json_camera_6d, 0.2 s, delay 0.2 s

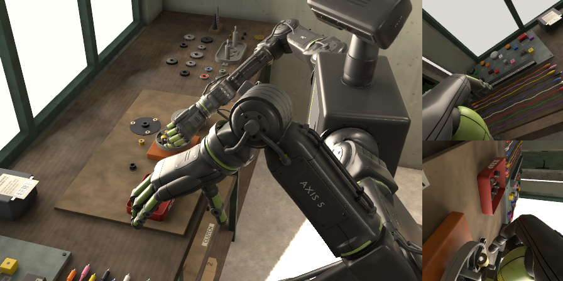R -128 3 1504, -74 39 54, -27 57 -78, 13, tips 15 27 124, 15 67 126, 7 43 73, -10 41 65, -21 40 58. L -43 110 725, -1 80 59, 99 8 -9, 96, tips 15 12 123, 21 -106 124, 4 -106 125, -13 -107 122, -28 -104 102. Base. Camera 976, 1 -81 -59
{"right": {"position": [-0.128, 0.003, 1.504], "rotation": [0.616, 0.720, 0.320, -0.266, 0.572, -0.776], "gripper": 0.013, "thumb": [0.015, 0.027, 0.124], "index": [0.015, 0.067, 0.126], "middle": [0.007, 0.043, 0.073], "ring": [-0.010, 0.041, 0.065], "little": [-0.021, 0.040, 0.058]}, "left": {"position": [-0.043, 0.110, 0.725], "rotation": [0.121, -0.588, 0.800, 0.993, 0.080, -0.091], "gripper": 0.096, "thumb": [0.015, 0.012, 0.123], "index": [0.021, -0.106, 0.124], "middle": [0.004, -0.106, 0.125], "ring": [-0.013, -0.107, 0.122], "little": [-0.028, -0.104, 0.102]}, "base": [0.000, 0.000, 0.000]}

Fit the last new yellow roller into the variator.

{"right": {"position": [-0.128, -0.003, 1.499], "rotation": [0.616, 0.720, 0.320, -0.266, 0.572, -0.776], "gripper": 0.013, "thumb": [0.015, 0.027, 0.124], "index": [0.015, 0.066, 0.126], "middle": [0.007, 0.043, 0.074], "ring": [-0.010, 0.041, 0.066], "little": [-0.021, 0.039, 0.060]}, "left": {"position": [-0.043, 0.110, 0.725], "rotation": [0.121, -0.589, 0.799, 0.993, 0.079, -0.091], "gripper": 0.096, "thumb": [0.015, 0.012, 0.123], "index": [0.021, -0.106, 0.124], "middle": [0.004, -0.106, 0.125], "ring": [-0.013, -0.107, 0.122], "little": [-0.028, -0.104, 0.102]}, "base": [0.000, 0.000, 0.000]}
